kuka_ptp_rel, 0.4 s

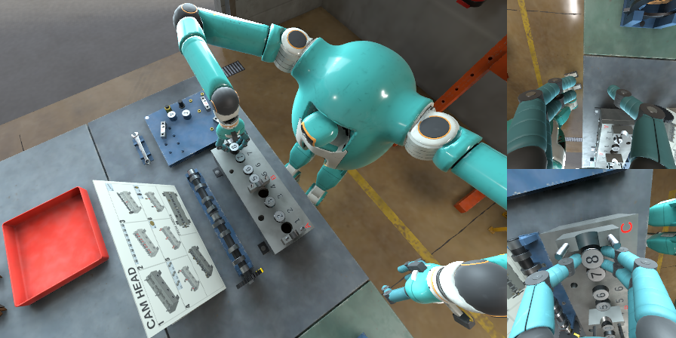R joints 100 79 -77 129 103 -83 -85, 353 -210 119, -1 0 -100, -92 39 1, 26, tips 0 -22 145, 12 21 146, -12 21 147. L joints 83 98 -51 111 -71 101 22, 380 384 211, 0 1 -100, 97 -26 -1, 46, tips 0 33 146, 12 -31 147, -12 -31 147. Torso joints 471. Base. Camera 597 123 822, -29 -29 -91, -68 73 -1

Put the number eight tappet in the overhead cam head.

R: PTP_REL {A1 -0.93, A2 -0.30, A3 -0.43, A4 0.18, A5 -1.21, A6 0.70, A7 0.24}
R: GRIP(11.8)
L: GRIP(46.3)
